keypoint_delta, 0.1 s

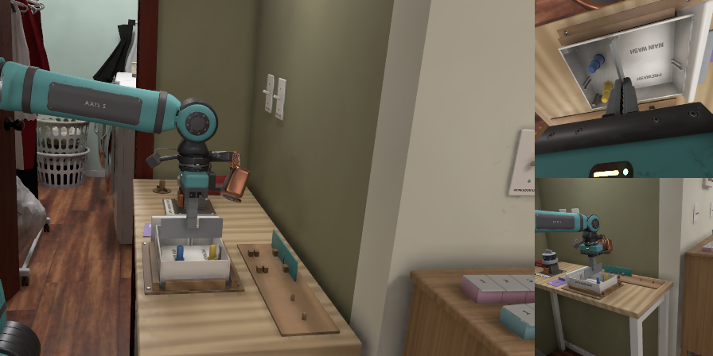R -130 398 1102, 0 100 0, -25 0 97, 2. Camera 500, 2 25 97, 100 -9 0

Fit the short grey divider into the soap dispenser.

R499502500499501505502501496
